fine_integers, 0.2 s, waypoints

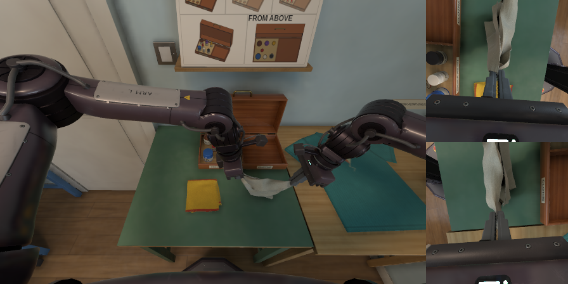R 394 -275 945, 1 26 -97, 100 -1 0, 3. L 407 -85 966, 0 -28 -96, -100 0 0, 3. Base. Head 0 48. Camera 134 -3 1434, 67 0 -75, 0 -100 0
39421,-27504,94503,-20923,-20734,-2820,252,40723,-8530,96566,20722,-20740,2962,265,0,0,0,-2,8379

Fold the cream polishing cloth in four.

40647,-27856,98096,-20591,-20375,-3228,505,41540,-8056,99774,20374,-20386,3531,41,-12,-7,2,1,8375
